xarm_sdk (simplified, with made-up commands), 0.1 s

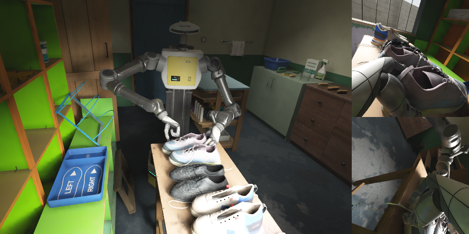R 581 -73 224, 54 -2 -84, -5 100 -6, 12, tips 16 32 134, 16 74 137, 7 47 80, -11 43 71. L 647 79 237, 6 -78 -63, -100 -6 -2, 66, tips 11 -5 134, 27 -87 136, 8 -88 135, -11 -91 131. Base. Camera 1611 -123 869, -90 6 -43, 4 100 5
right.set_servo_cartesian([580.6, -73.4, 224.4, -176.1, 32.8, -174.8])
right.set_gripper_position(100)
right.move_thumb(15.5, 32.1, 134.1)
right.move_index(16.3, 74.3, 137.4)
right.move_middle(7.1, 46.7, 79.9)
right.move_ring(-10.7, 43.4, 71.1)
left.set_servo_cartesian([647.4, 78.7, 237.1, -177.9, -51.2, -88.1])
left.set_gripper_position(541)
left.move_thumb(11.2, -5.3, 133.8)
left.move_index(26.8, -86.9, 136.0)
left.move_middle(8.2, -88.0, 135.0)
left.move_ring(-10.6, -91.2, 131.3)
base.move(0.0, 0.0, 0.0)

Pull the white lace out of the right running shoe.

right.set_servo_cartesian([581.7, -74.0, 222.9, -176.1, 32.8, -174.7])
right.set_gripper_position(103)
right.move_thumb(15.4, 32.1, 134.1)
right.move_index(16.9, 73.9, 137.3)
right.move_middle(7.0, 46.7, 80.0)
right.move_ring(-10.7, 43.3, 71.1)
left.set_servo_cartesian([647.3, 80.3, 229.1, -178.7, -51.1, -87.0])
left.set_gripper_position(419)
left.move_thumb(16.2, -58.3, 121.8)
left.move_index(22.9, -57.0, 129.0)
left.move_middle(6.3, -69.5, 131.3)
left.move_ring(-11.0, -84.5, 131.1)
base.move(0.0, -0.1, 0.0)
